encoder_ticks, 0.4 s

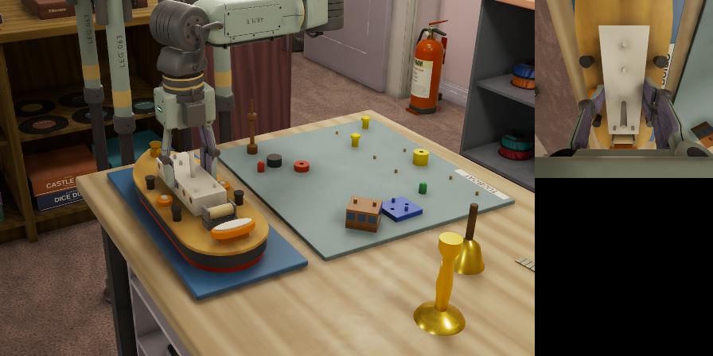R joints -22 96 85 99 84 95 106, 686 -240 89, 1 0 -100, 6 100 0, 55. Torso joints 583. Base. Camera 1593 -656 587, -75 47 -46, 53 85 0
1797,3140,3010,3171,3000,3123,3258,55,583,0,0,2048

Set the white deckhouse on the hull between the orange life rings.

1796,3136,3012,3169,2999,3121,3261,45,583,0,0,2048
